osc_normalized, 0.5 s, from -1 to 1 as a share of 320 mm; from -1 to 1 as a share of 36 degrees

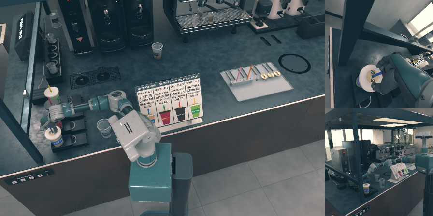R 661 -367 187, 2 0 -100, 91 -42 2, 48, tips 15 15 124, 24 78 126, 7 77 126, -10 41 60, -22 40 55. Base. Camera -28 497 1438, 2 -64 -77, -100 -4 0

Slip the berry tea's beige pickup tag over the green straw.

[-0.123, -0.034, 0.277, 0.009, 0.014, -0.052, -0.23, 0.000, -0.009, 0.000, 0.000, 0.015, 0.000, 0.000, 0.020, 0.000, 0.000, -0.004, 0.015, 0.002, -0.004, 0.015, 0.000, 0.000, 0.000]
